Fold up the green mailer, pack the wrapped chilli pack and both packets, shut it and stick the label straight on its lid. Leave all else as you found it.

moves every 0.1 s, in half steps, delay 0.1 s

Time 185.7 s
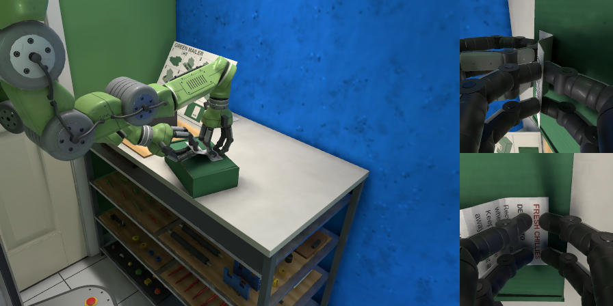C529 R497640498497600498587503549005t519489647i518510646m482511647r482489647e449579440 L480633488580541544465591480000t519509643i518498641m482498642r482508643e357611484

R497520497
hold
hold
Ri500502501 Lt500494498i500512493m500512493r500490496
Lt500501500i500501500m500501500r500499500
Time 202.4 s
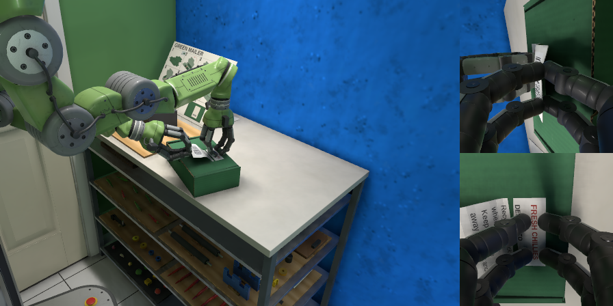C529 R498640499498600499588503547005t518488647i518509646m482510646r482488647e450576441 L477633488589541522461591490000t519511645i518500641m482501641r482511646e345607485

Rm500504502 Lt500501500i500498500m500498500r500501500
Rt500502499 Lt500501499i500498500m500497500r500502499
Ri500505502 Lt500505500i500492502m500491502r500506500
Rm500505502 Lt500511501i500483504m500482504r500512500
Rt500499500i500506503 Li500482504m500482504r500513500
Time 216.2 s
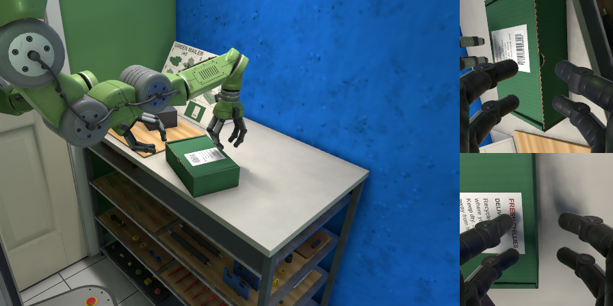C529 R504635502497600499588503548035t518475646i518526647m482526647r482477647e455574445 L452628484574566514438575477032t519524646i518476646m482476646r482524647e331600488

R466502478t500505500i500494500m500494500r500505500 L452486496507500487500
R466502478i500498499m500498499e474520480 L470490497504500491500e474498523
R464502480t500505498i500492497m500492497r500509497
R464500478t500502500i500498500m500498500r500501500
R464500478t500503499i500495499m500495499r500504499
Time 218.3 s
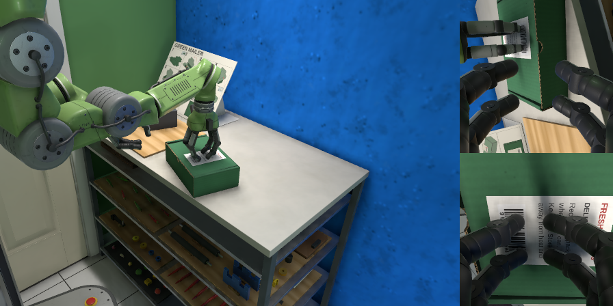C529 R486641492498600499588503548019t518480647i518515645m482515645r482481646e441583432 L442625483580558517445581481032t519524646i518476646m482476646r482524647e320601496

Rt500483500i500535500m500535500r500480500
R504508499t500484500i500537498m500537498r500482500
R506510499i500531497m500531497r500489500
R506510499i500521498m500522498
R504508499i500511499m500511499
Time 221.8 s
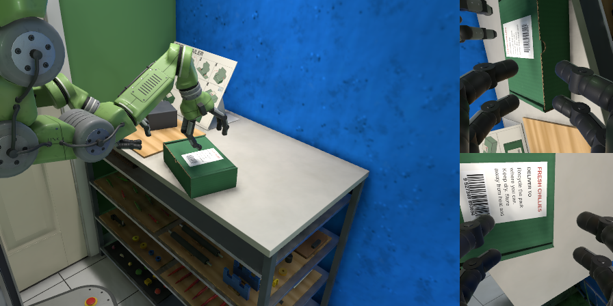C529 R492623488532593518582463544072t518456647i518544647m482544647r482457647e429592418 L443625483580558517445581481032t519524646i518476646m482476646r482524647e320601496

done
